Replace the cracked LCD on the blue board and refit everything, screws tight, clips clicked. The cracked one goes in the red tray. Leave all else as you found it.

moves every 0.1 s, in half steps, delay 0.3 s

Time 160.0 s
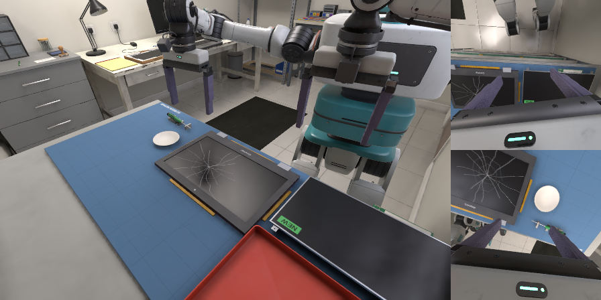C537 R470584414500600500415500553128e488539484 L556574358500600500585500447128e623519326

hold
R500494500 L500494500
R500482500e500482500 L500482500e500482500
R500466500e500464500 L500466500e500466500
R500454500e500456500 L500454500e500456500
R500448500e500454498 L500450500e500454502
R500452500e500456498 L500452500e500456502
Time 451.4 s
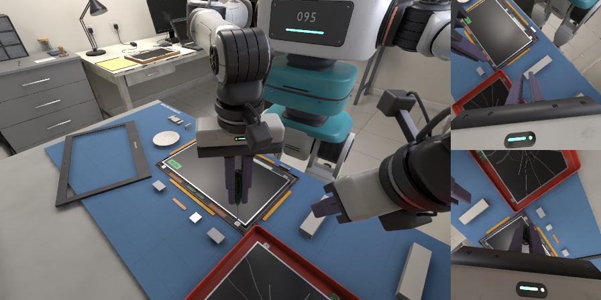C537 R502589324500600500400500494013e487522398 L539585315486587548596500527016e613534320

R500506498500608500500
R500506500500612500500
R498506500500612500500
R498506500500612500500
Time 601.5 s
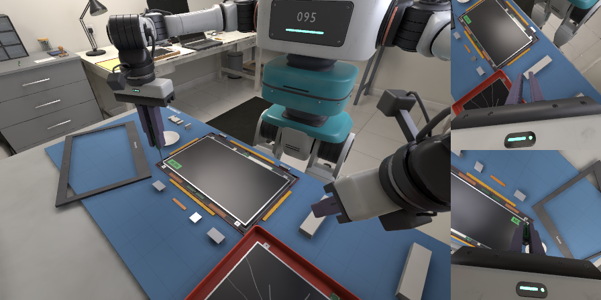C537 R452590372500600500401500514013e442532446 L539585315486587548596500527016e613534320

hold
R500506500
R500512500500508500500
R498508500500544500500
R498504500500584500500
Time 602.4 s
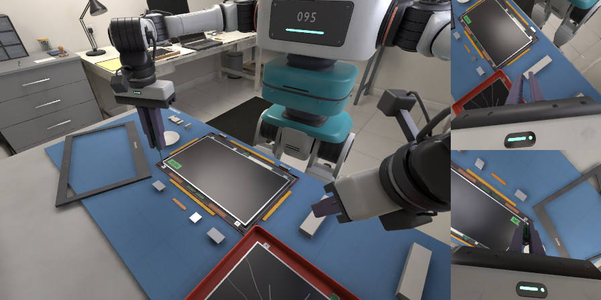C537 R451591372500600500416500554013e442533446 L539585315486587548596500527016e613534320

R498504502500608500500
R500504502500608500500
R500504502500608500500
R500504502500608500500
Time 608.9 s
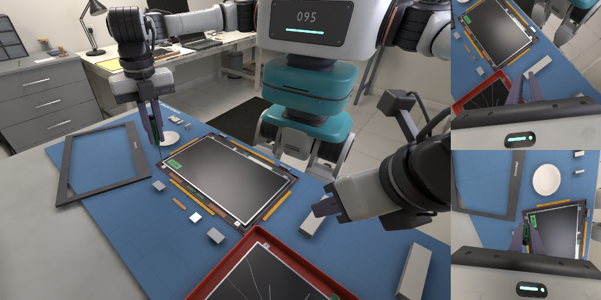C537 R451587373500600500577501563013e442532447 L539585315486587548596500527016e613534320

R500488498494428499500 L484498514511498505500
R501476496485462496500 L470496529520494509500
R507470493481474495500 L459494540524490513500
R511470494479474495500 L454492547529488516500
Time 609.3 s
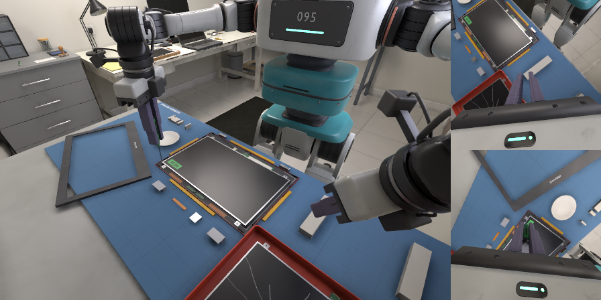C537 R451586373500600498517501599013e442531447 L538585316485585551596501528016e613535320

R519474493479474493500 L450490548531488518500
R527478494479474493500 L450490546531488516500
R536484495479474493500 L450490546531490516500
R538488497477474493500 L452490545531490516500
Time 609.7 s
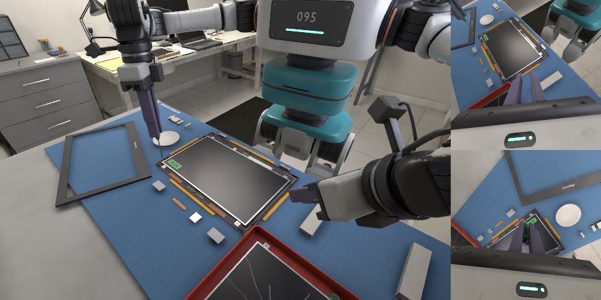C537 R454579371506598484497517599013e440531455 L528583325471570565593504536020e611541321

R540488496477474493500 L452490543529488516500
R540488498479472493500 L452488543529488518500
R542488498479472493500 L453488541531488518500
R540488496477474493500 L453488541531488516500
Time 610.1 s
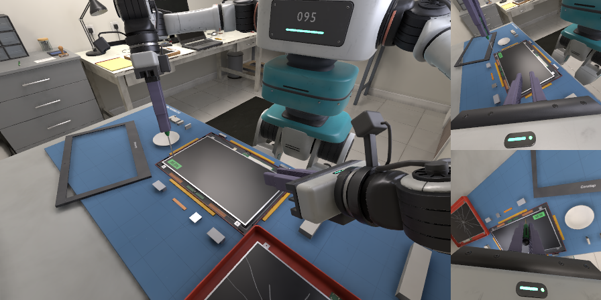C537 R462576370515594469479534592013e439534462 L517581335459550576589506545020e610549323

R540486498477474493500 L452488543531488516500e494538515
R540486500479474493500 L453488541531488516500
R540486498479474493500 L453488539531488516500
R540486498479474493500 L453488539531488516500
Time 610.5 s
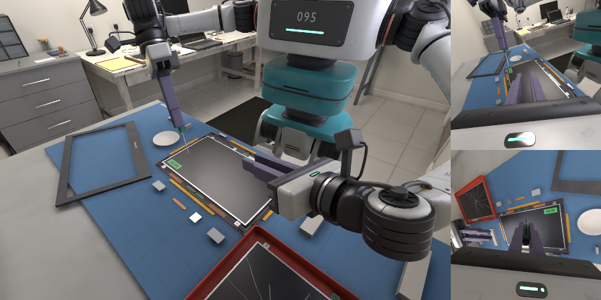C537 R471573370527587458463550579013e439536469 L507578344447526580584505554020e609558326

R532490499483480494500 L450488546529490516500
R524494501488486498500 L447488552524490515500
R512496500494492499500e499496508 L447490554518492510500
R504498499498496498500 L451492552509496505500
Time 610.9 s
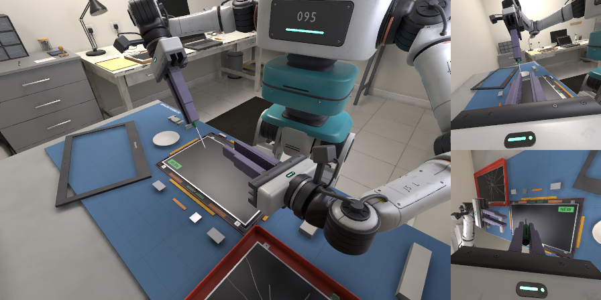C537 R479570370539578451453562562013e439539473 L496576353439501579579502561020e606568332

L458494546
L467496539
L483498521500500500500
hold
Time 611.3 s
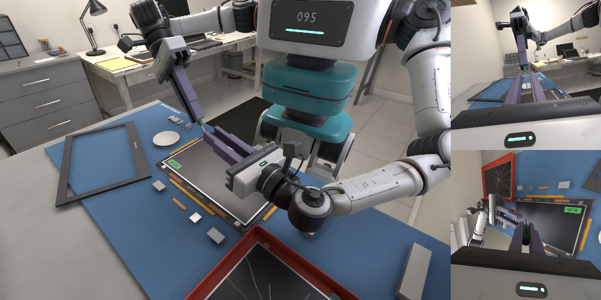C537 R481570370542576451451565558013e439539474 L486574365436492577577500564020e600574336

L500500500
hold
hold
L500500498
L500500498500500500480
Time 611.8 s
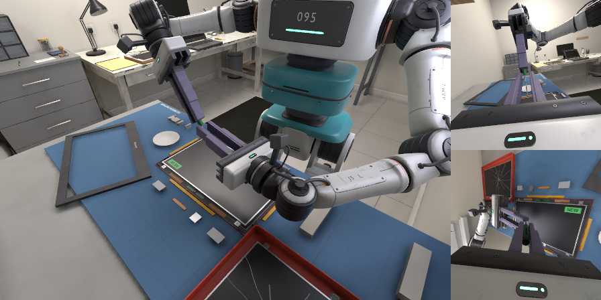C537 R481570370542576451451565559013e439539474 L483574368436492577577500564020e599574337

hold
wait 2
R498500500
hold
hold
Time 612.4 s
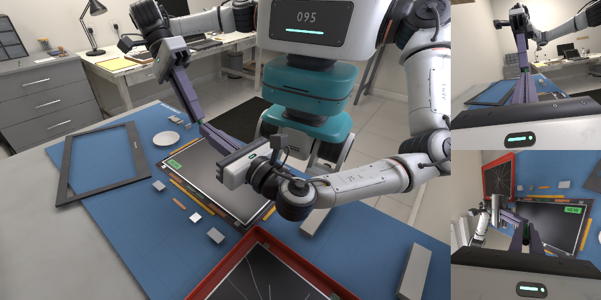C537 R481570370542576451451565559013e439539474 L483573367436492576576500564001e598574337

R498500500500500500523
hold
hold
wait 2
R502500500
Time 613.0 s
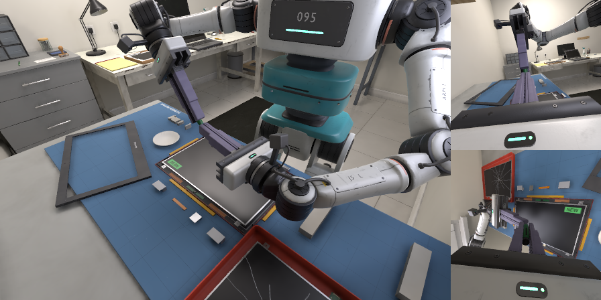C537 R481570370541576451451565558030e439539474 L483574367436492576577500564001e599574337

R495486509
R481462525
R469442539
R460430546
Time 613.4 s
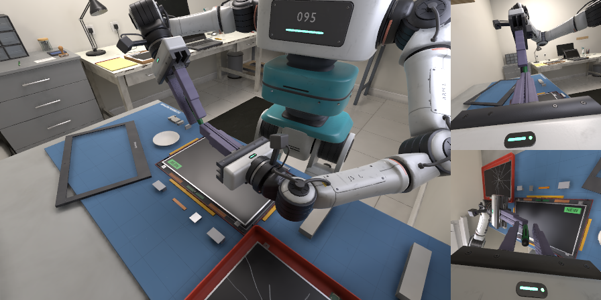C537 R480569370542576451451565559036e439538475 L483574367436492577577500564001e599574337

R451440552505500503540
R440470559514498510540
R432502560521496517540 L492506515495498497500
R427530557524494523540 L480518543488498490500
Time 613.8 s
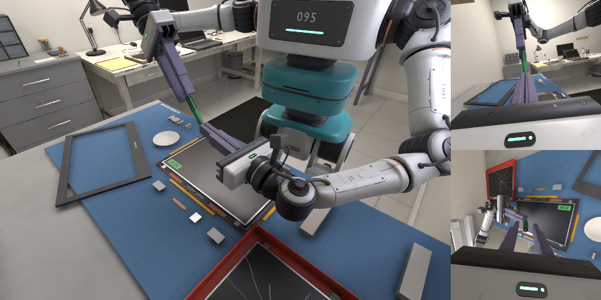C537 R470555382540578452450562560036e439533482 L483573367436492577577500564001e598574337

R427546557526494525540 L470528571479500483500
R427546557528494524540 L464534584474498477500e477464481
R425544555528496524535 L463538590472498476500
R425546555526496525500 L463540590472498476500
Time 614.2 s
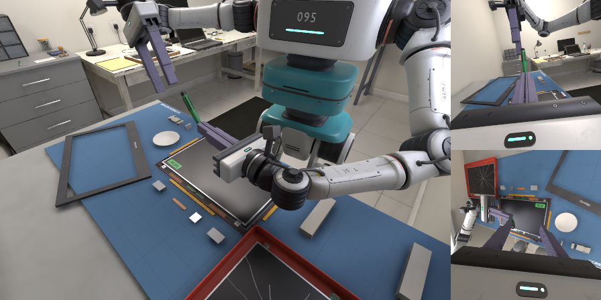C537 R456560393529589466440545566093e440531484 L480577376436503576576500565001e597572336

R425544557526494525500 L461538591472498474500
R427542557526494527500 L461536591472498474500
R436536548524496523500 L463536590472498476500
R451528537519498517500 L464538588472498476500
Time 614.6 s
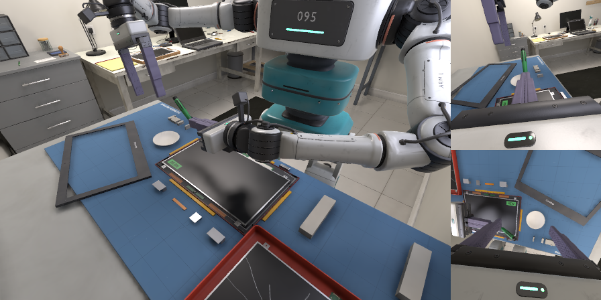C537 R440570405514598486431520570128e440530484 L471585396438530572575500566001e586561332

R467518525512498510500 L464536588472498476500
R485508510 L464536586472498476500
R496502503500500502500 L470540573474496477500
L479544554481496483500e432456575
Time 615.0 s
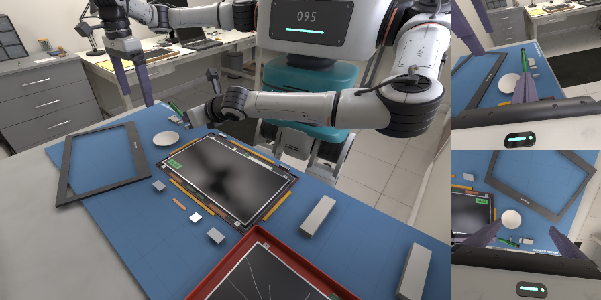C537 R428576414501600500428500569128e440531485 L462594418446558561575500566001e564540338

Re500494502 L488542532489498492500e462488548
L494536513495500497500e483508525
L498522502
L500510500
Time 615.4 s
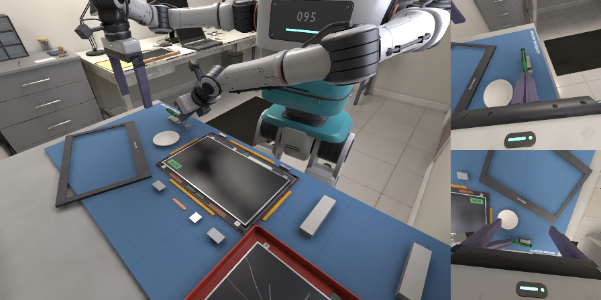C537 R428576414500600500428500569128e440531485 L458603428452570552574500568001e548530353

hold
hold
L502502500500500500519
hold
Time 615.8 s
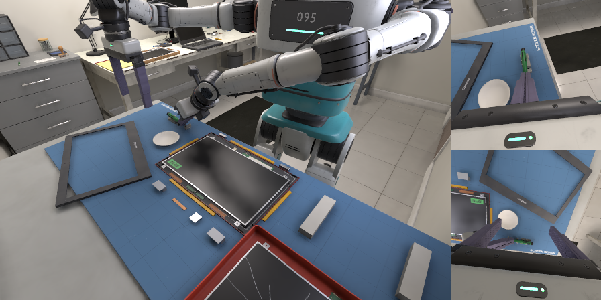C537 R428576414500600500428500569128e440530485 L457606429452571552574500568001e548531354

hold
hold
hold
hold
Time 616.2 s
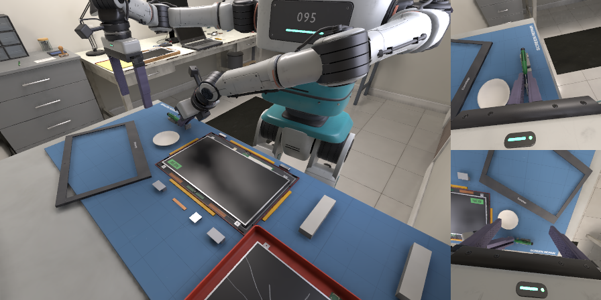C537 R428576414500600500428500569128e440530485 L458606429452570552574500568020e548531354

L500482500
L500454498
L510442484496506501500
L525444462492514499500
L538458440488522500500
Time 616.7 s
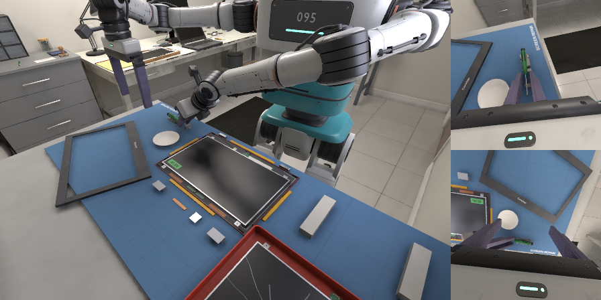C537 R428576414500600500428500569128e440530485 L457603429452570552574500568020e548528353

L548476426484528500500
L553488422482530499500
L553492422482532499500
L553492420482532501500
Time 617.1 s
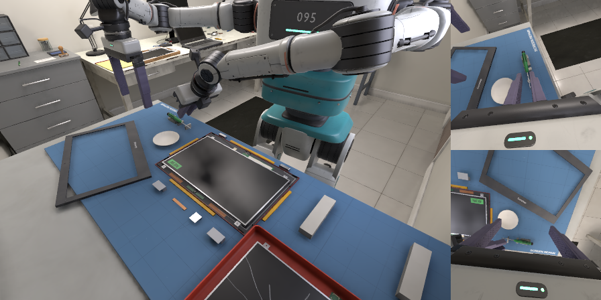C537 R428576414500600500428500569128e440530485 L464592419458574552581505558020e555524344

L553492420482532499500
R504504483498500502460 L553492418482530499500
R510514454497500505460 L549494418482530499500
R518522427493500507460 L548496416482530499510e528480482
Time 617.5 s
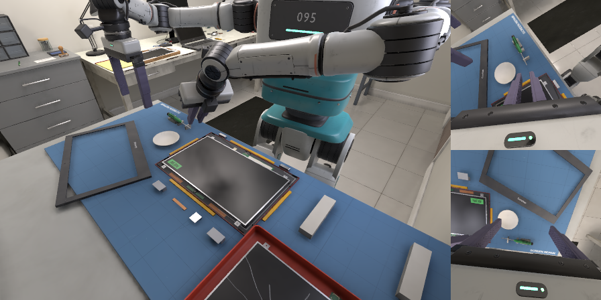C537 R428576414500600500428500569128e440530485 L475590401470581550592512536020e564523336

R521526408491500509500 L546498413480532499500
R522526402490500512500 L544500413480532501500
R526528401488500512460 L542502411482530501500
R530526403487500510466 L539504409482530499500
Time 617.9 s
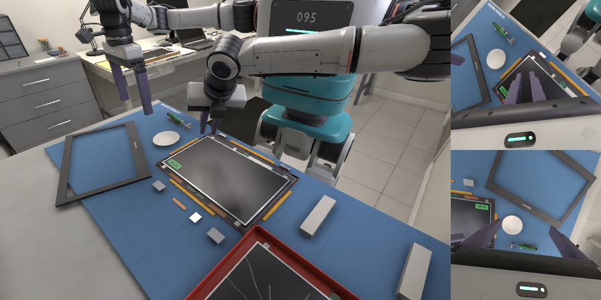C537 R431580402496600496428500569119e439532475 L486589383481588543598515512021e571520332

R537526406487500510500 L539504409480530499500
R543526409487500510500 L537506410480530499500
R550522412487500510500 L535506408482530499500
R554520413488500512500 L535508408482530501500
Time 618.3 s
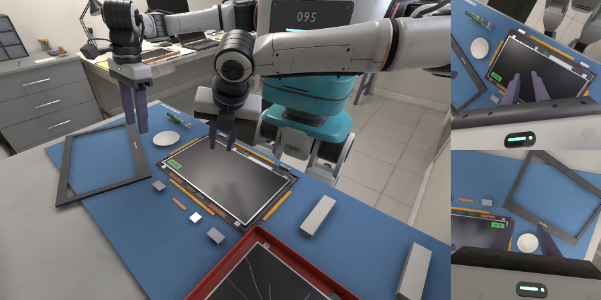C537 R437585381488599489428499570054e439536460 L495589364490593534598516487030e577519328

R557522417490500512500 L535508408480530501500
R559522419489500510500 L535506406480530499500e517490493
R559520419487500510500 L535506408482530499500e517490493
R559522419487500510500 L533506408482530501500e521490493
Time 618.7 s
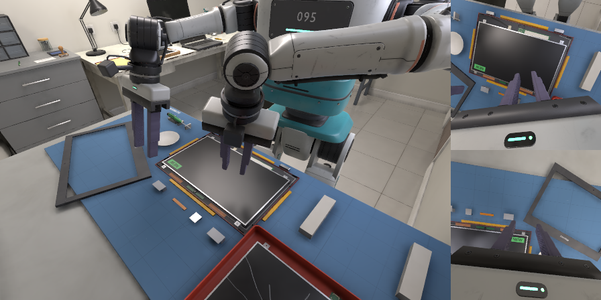C537 R448591362480596480428499570054e444539444 L504591343496597522592513463030e582518326

R559524421489498510500 L533506408480532501500
R546532439491498507500 L530504417482528501500
R522540469 L523502438486520500500
R505536491 L513502462492512499500
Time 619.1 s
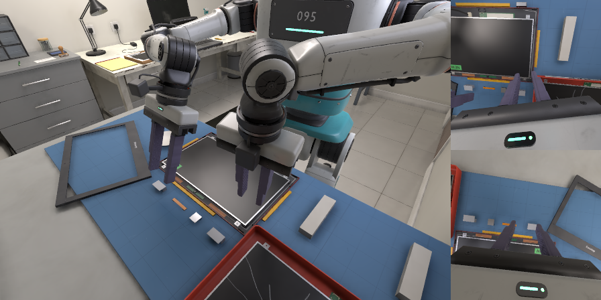C537 R463596342472592472428499570054e452542429 L512592321499600507579505439030e587516325

R500518500498500500500 L504502483
L501502496
L500500502498500500500
L500500502
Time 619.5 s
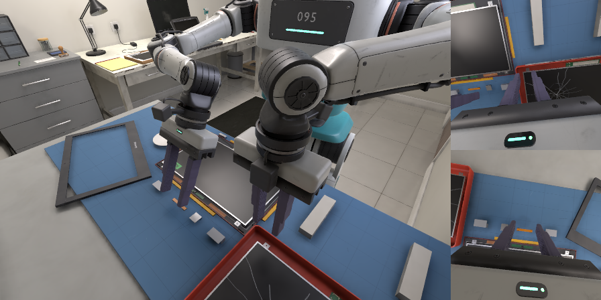C537 R466603337471591470428500570054e454545426 L515592311500600501572501431030e589516324

L500500500500500500500
R500508500
R500522500
R500530500500498500500
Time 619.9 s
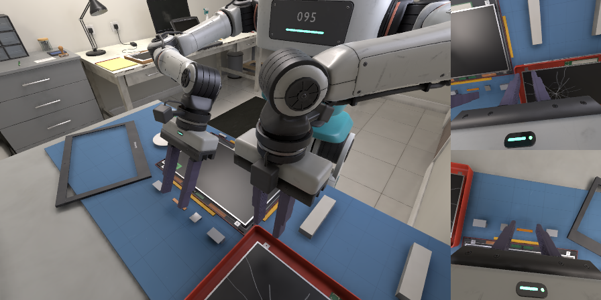C537 R466603338471591470428500570054e454545426 L516593311500600500572500431030e589516324

R500526500
R500518500
R500508500
hold
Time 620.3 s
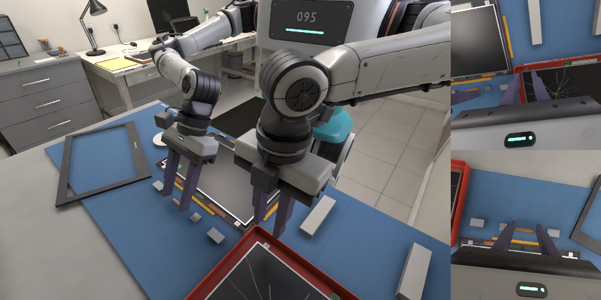C537 R466607337471591469428500569054e455548427 L516593311500600500572500431030e589516324

R500500500500500500488
hold
hold
hold
R500500500500500500492
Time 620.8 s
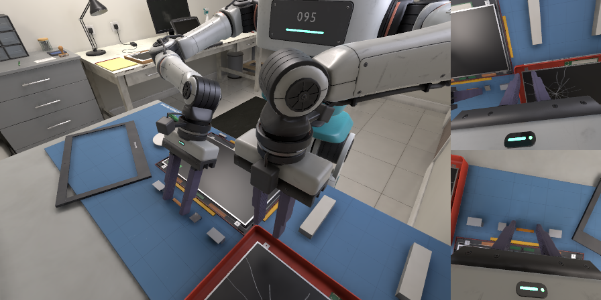C537 R466609337471591469428500569054e455548427 L516593311500600500572500431030e589516324

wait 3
R507474509
R517454520
R537462545
R556488569
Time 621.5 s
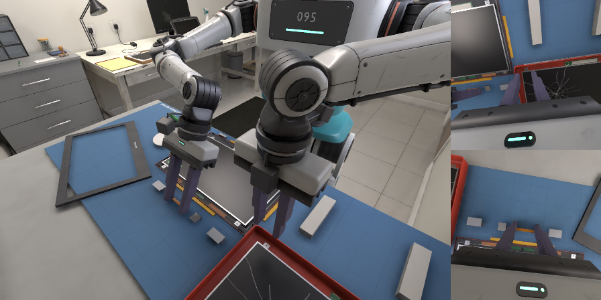C537 R466609338471591470428500569047e454547427 L516593311500600500572500431030e589516324

R564500582
R565500584 L496500503
R567500583e498518514 L474502516
R566502581e501518508 L448506530
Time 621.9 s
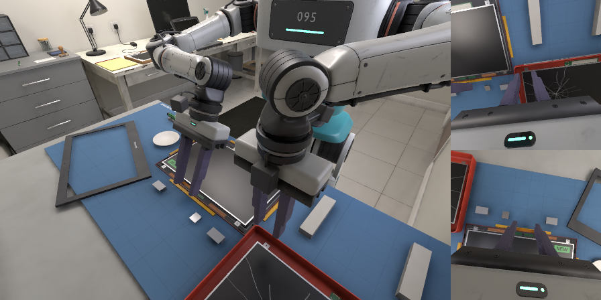C537 R475602349471590469427500569047e451546432 L516593311500600500572500431030e589516324

R566502581e499492496 L429510541
R566500581e499462482 L420510546
R566498581e502446471 L416510551
R562502578e511450464 L416512551
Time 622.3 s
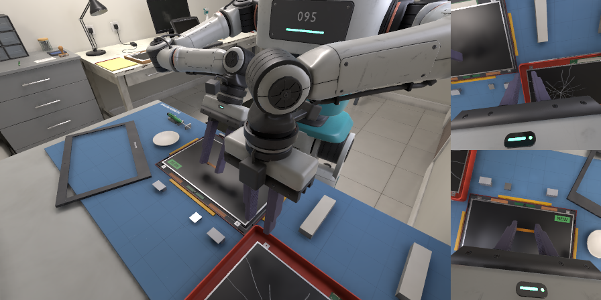C537 R490602367471590469427500569047e450548434 L508594316500600500572500431030e580517327

R545516556e514478472 L418516546
R527528532e510494482 L423520543498502502500
R512522514e507498491 L451528527
Re502498498 L481532509
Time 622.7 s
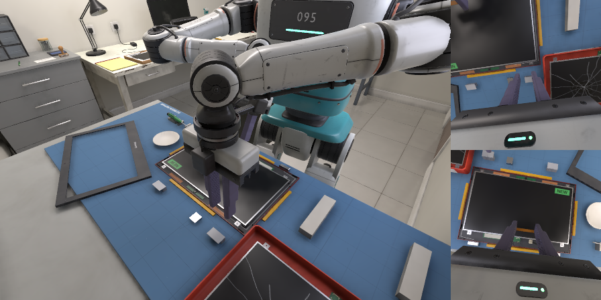C537 R503602384470590469427500569047e452539427 L490596326501600501572500431030e561521339

L498524498
L500514498500500500500
L500506498
hold
